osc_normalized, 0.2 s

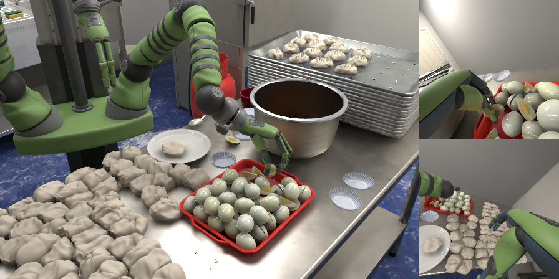R 514 88 1139, 0 0 -100, 100 0 0, 118, tips 15 -28 141, 23 110 144, 6 110 144. L 776 459 903, 24 21 -95, -37 -88 -29, 18, tips 15 -23 147, 23 -57 144, 6 -56 144. Camera 1506 27 1526, -80 28 -53, 34 94 -2

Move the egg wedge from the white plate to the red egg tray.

[0.000, 0.000, 0.000, 0.000, 0.000, 0.000, -1.00, 0.000, 0.000, 0.000, 0.000, 0.000, 0.000, 0.000, 0.000, 0.000, 0.002, 0.001, -0.065, 0.000, 0.000, 0.000, 0.94, 0.000, 0.000, 0.000, 0.000, 0.000, 0.000, 0.000, 0.000, 0.000]
